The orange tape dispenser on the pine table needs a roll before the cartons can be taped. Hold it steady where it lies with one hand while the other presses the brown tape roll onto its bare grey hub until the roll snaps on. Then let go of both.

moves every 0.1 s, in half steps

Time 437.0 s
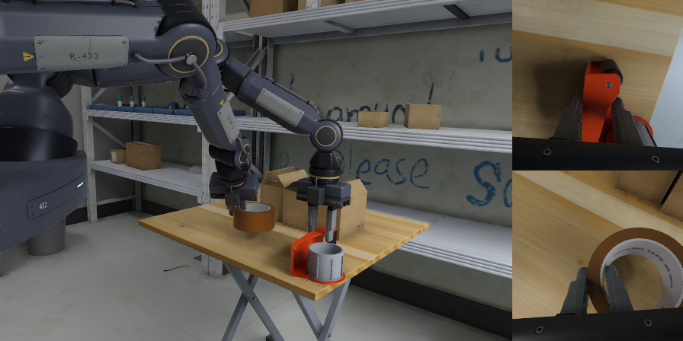C510 R491570489506579561599500489019e471476392 L539574457500600499579500438031e472477472

hold
R498484470498500500500
R497470437498498500500
R503458407498496500500
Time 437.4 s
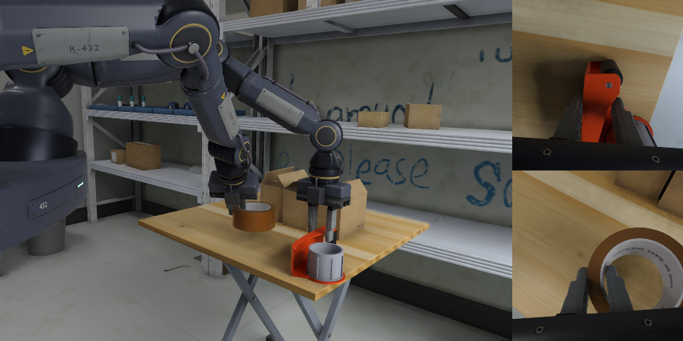C510 R491568486506579561599500490019e473471388 L539574457500600499579500438031e472477472

R507460396496494503500
R518462390496492503500
R528468390496490503500
R540476388496490501500
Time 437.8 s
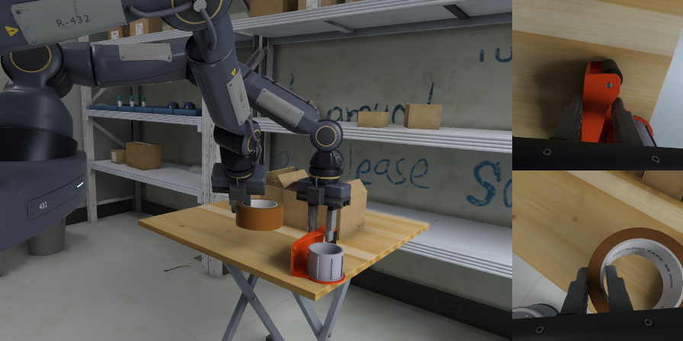C510 R495560462502581559600502495019e480463368 L539574457500600499579500438031e472477473

R547484392498492500500
R555490399500492500500
R563494401498492500500
R569498406498492500500
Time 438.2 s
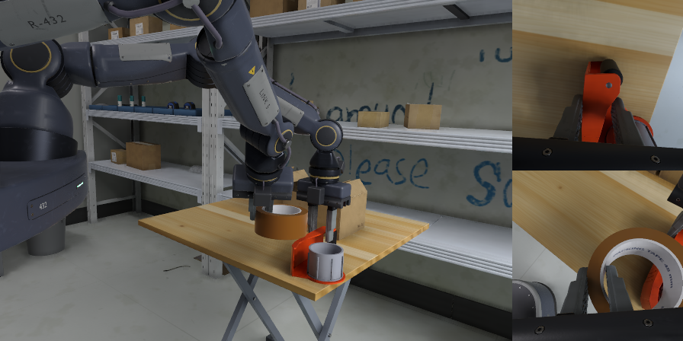C510 R506558441498582558600502501019e483467346 L539574457500600499579500438031e472477473

R571500418498492500500
R570504453496494503500
R568506492493496504500
R558508523492498502500
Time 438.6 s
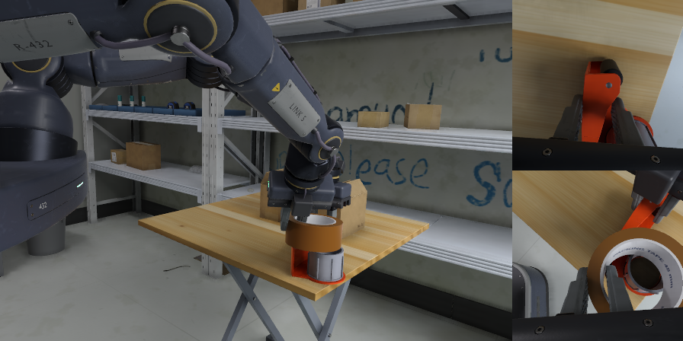C510 R521559430493583555600505506019e484476340 L539574457500600500579500438031e472477473

R546506535492500502500
R526504525
hold
hold
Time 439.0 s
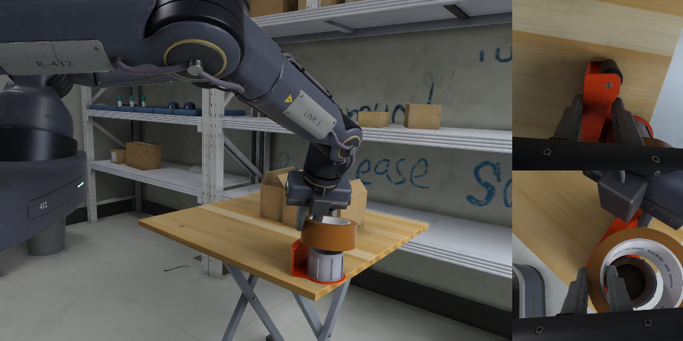C510 R527560435492585552600506506019e485480350 L539574457500600499579500438031e472477473

hold
R500500500
R500506502
R498510502
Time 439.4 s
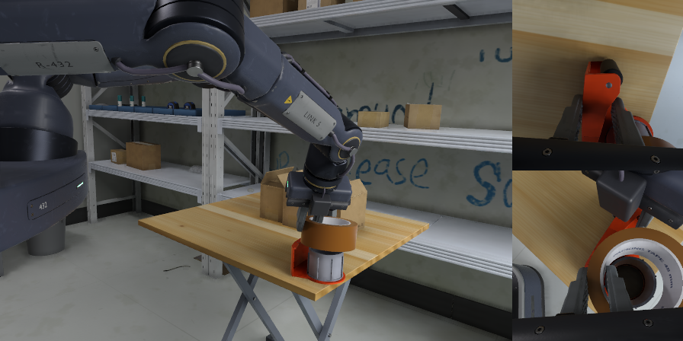C510 R528561435492585552600506506019e485480350 L539574457500600499579500438031e472477473

R498512502
R496510503
R495508503
R492506500
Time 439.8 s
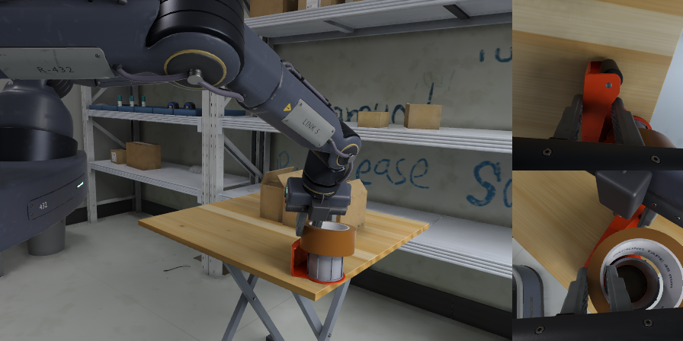C510 R527564436492585552600506506019e485482351 L539574457500600500579500438031e472477473

R491504498
R491502496504500497500
R493502495507500496500
R493502495511500496500e502522471
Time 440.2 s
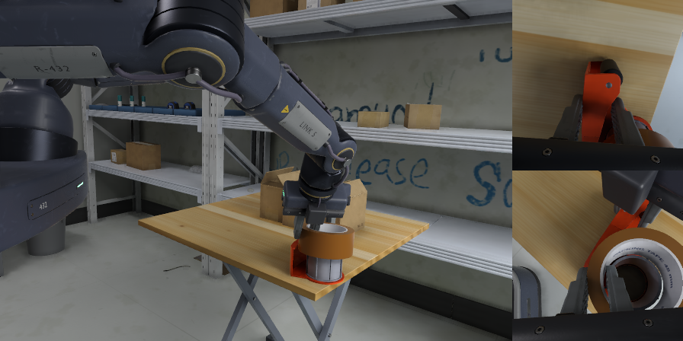C510 R526565435494584554600504505019e485482348 L539574457499600500578500438031e472477473

R493504495511498496500
R493506495511500496500
R493506497511500496500
R498508498
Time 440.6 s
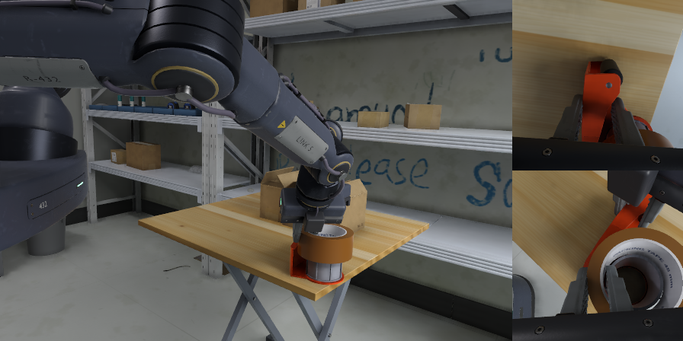C510 R526566435497579561600499506019e485486342 L539574457499600500578500438031e472477473

R502508500
hold
hold
hold
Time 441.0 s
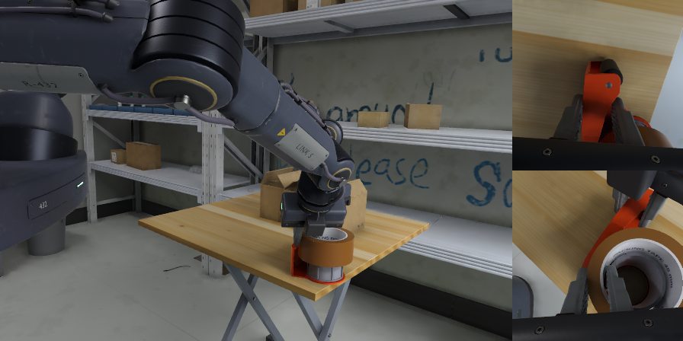C510 R526567435497579561600500506019e485488342 L539574457500600500579500438031e472477473

R498498500500500500515
hold
hold
hold
hold
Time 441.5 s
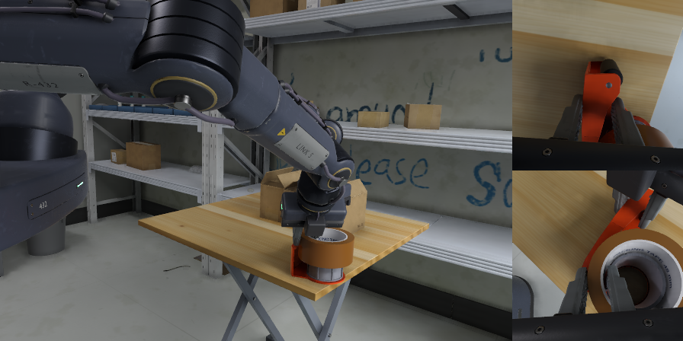C510 R526567435496579561600500506029e485487343 L539574457500600500579500438031e472477472

hold
R500494498500500500540
R504472499500500500540
R510450500494502499531
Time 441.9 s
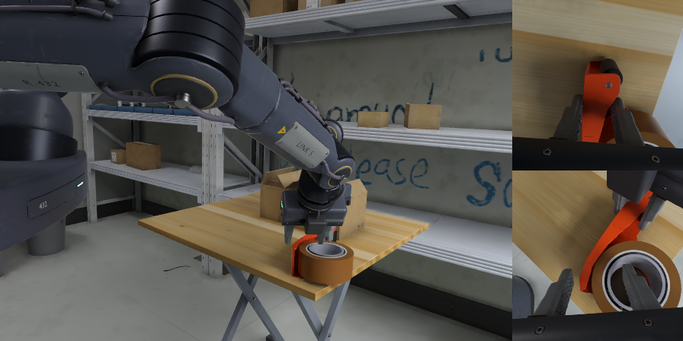C510 R527566435496579561600500506063e485486343 L539574457499600499579500438031e472477472

R526458499478510501500
R540484498462518502500
R547504499453522501500
R543516499457520501500
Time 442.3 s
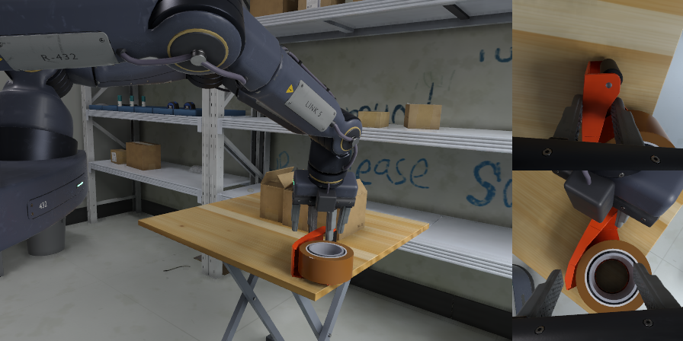C510 R534561435501591542600501495079e484477357 L539574457499600499579500438031e472477472

R526534499473514499500
R512548498
R501548496
R500538498500500500500
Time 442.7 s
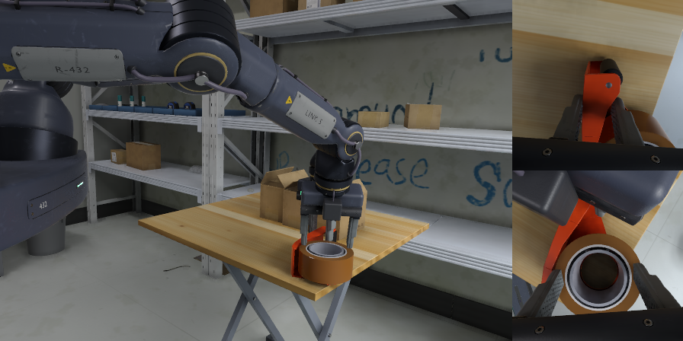C510 R538570435503595531599500489079e483483367 L539574457499600499579500438031e472477472

R498532500
R498538498
R498540498
hold
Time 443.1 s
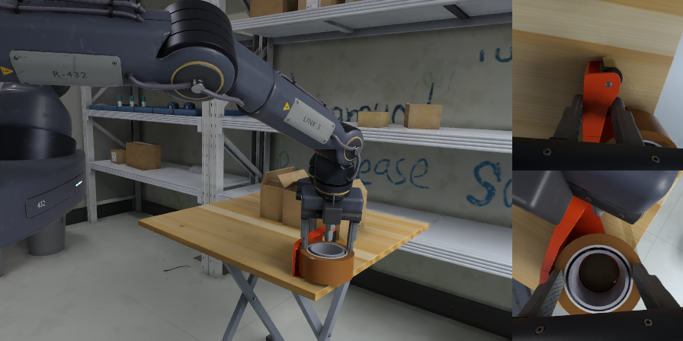C510 R539570435504595532599500489078e482485368 L539574457500600499579500439031e472478472

hold
R495514497
R496488499
R496464501
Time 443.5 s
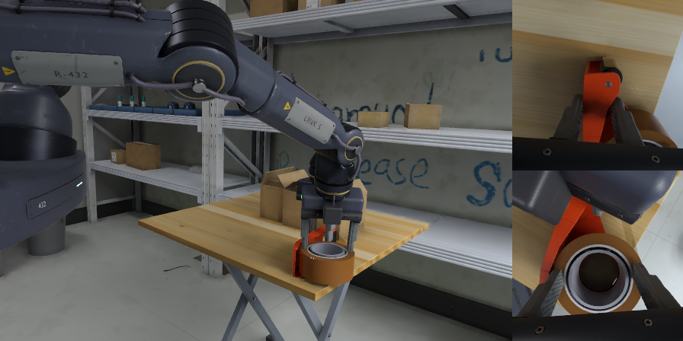C510 R539570435503595531599500489079e482484368 L539574457499600499579500438031e472478472

R496444503
R496458501
hold
R498498498
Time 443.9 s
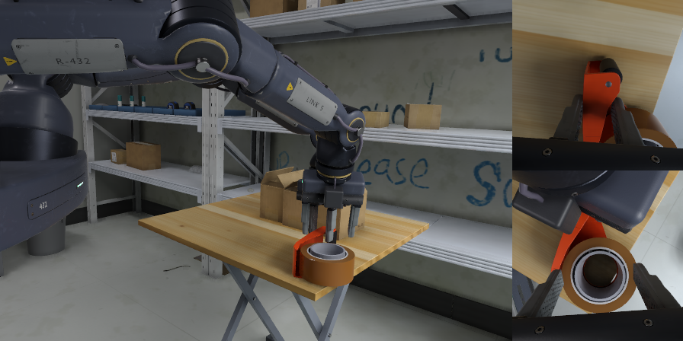C510 R539563435503595531599500489079e482479367 L539574457500600500579500438031e472477472

hold
R498502498
R498522498
R498542498
R500544498
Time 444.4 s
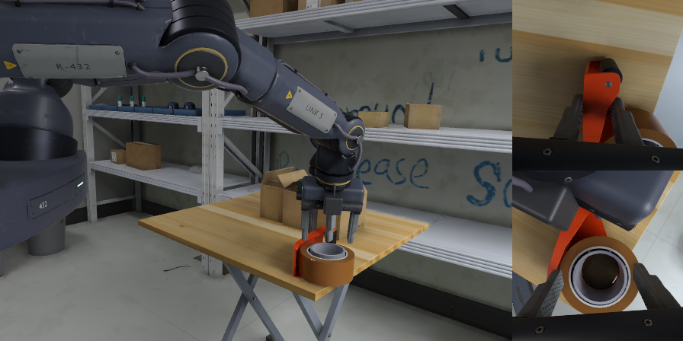C510 R538567435503595531599500489079e482482368 L539574457500600500579500438031e472477472

R498536498
R498530498
R498530498
R498532498
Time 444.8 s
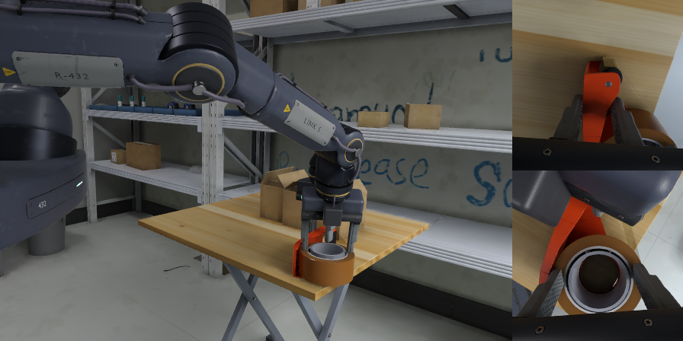C510 R539571435503595531599500489079e482486369 L539574457500600499579500439031e472478472

R498530498
R495518497
R495504497
R496500499
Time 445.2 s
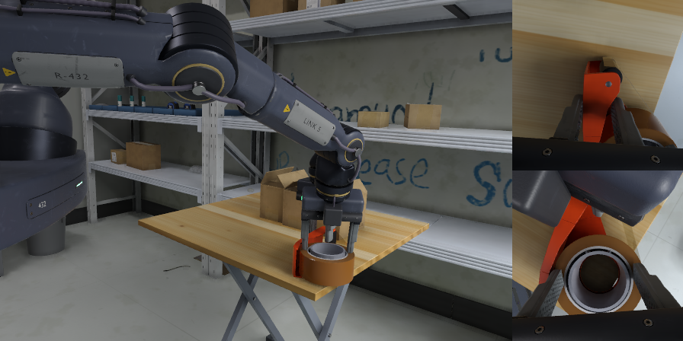C510 R539571435503595531599500489079e482485369 L539574457500600499579500438031e472478472

hold
R496498499
R496496499
hold
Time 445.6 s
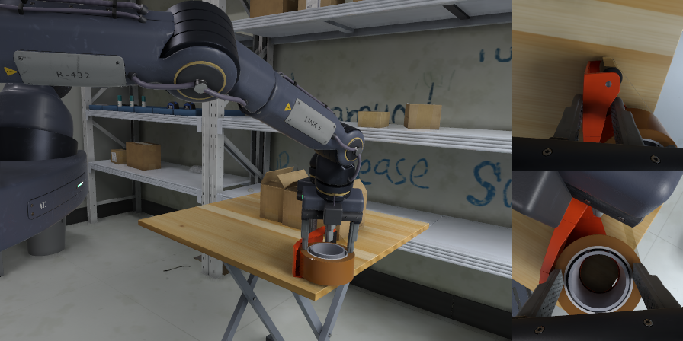C510 R539571435503595531599500489079e482485369 L539574457500600500579500438031e472477472

R496496499
R496496499
R498492498
R500480500
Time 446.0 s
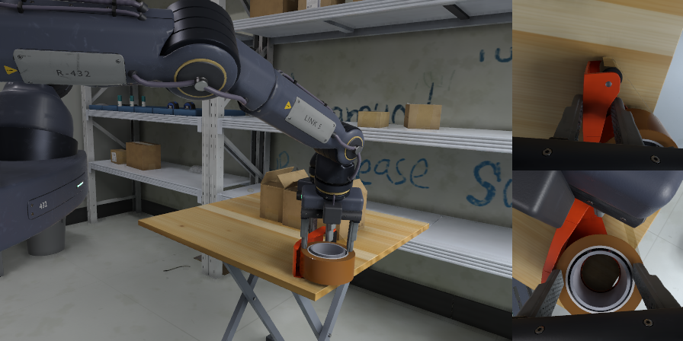C510 R538570435503595531599500489079e482484369 L539574457500600500579500438031e472477472

R498468500
R498462500
R498466498
R498480498
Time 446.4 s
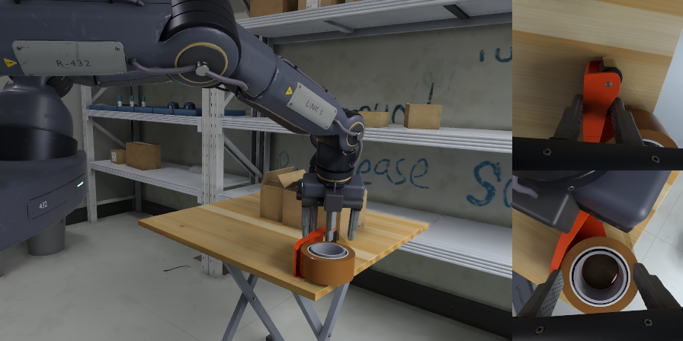C510 R539564435503595531599500489079e482480368 L539574457500600500579500438031e472477472

hold
hold
R498480492500500500531e501498485 L498498498500500500512
R497460484e504480479
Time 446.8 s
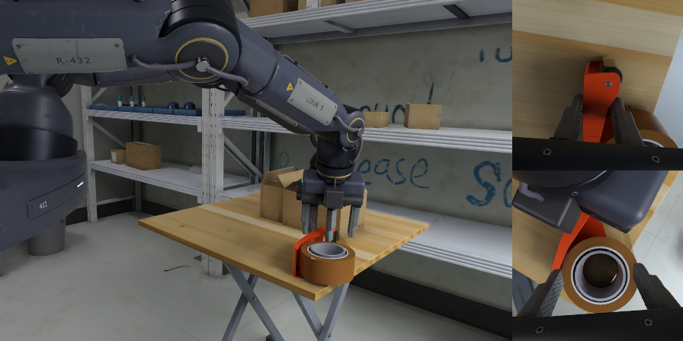C510 R538562435503595531599500489079e482479367 L539574457500600500579500438031e472477472

R497440476
R497434474 L498494498
R497438476 L498472500
R496454482 L498446500500500500540
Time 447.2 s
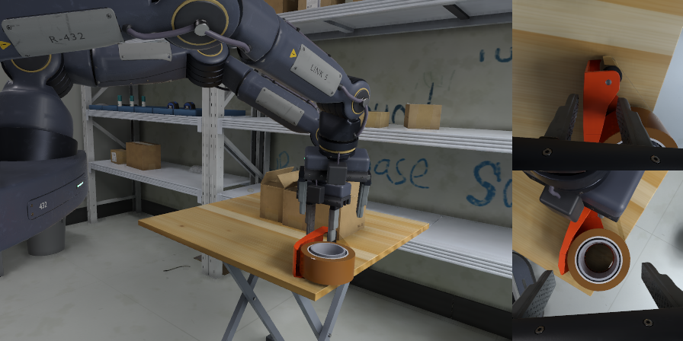C510 R538550430503595531599500489105e482469360 L539572457499600500579500438043e472476473

R496472491 L500420510500500500540
L500412518500500500540
L501418524500500500539
L498438521
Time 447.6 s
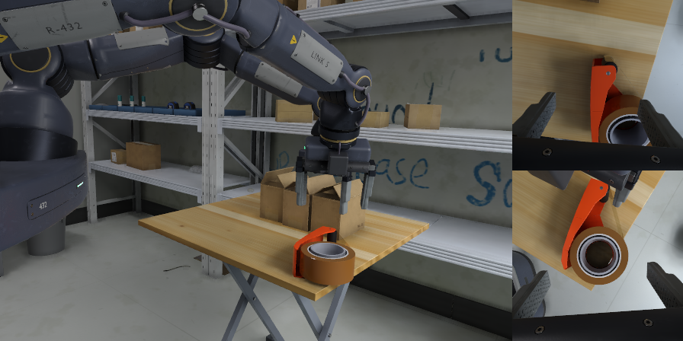C510 R538547429503595531599500489110e482467359 L539556460500600500579500438100e469465475

L498466513
L499484504
L498498500
hold
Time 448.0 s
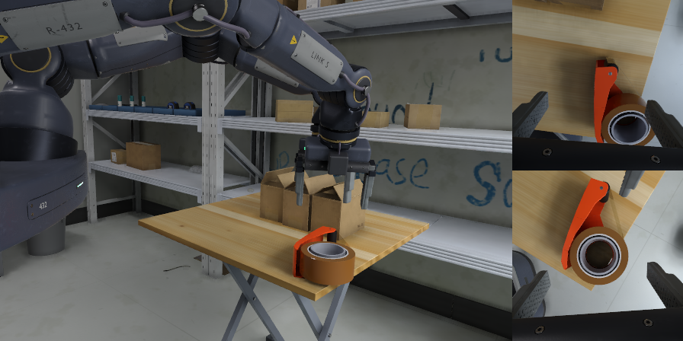C510 R538547429503595531599500489110e482467359 L539551462499600499579500438110e468463476

hold
hold
hold
hold
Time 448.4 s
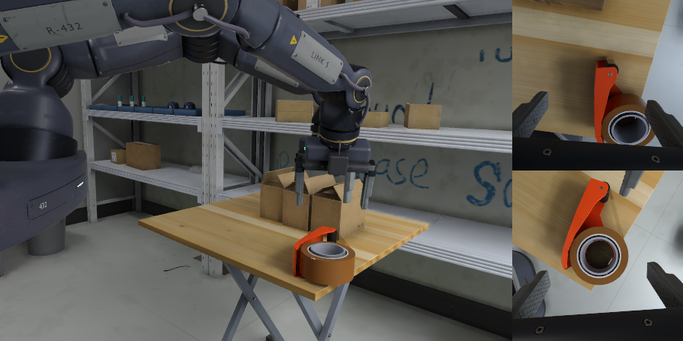C510 R538547429503595531599500489110e482467359 L539551462499600500579500438110e468463476

hold
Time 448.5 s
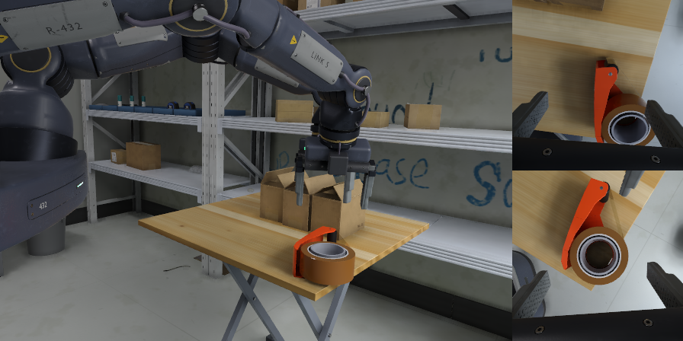C510 R538547429503595531599500489110e482467359 L539551462499600500579500438110e468463476

hold
hold
L498498498
done
